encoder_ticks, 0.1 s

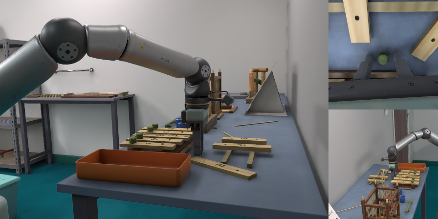R joints 79 51 45 69 -35 73 -130, 405 -522 837, 0 0 -100, -100 -9 0, 42. Torso joints 369. Camera -424 -730 1072, 93 35 -14, 35 -94 -3
2943,2629,2556,2837,1652,2874,567,42,369

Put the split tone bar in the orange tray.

2943,2626,2557,2835,1654,2878,566,42,369
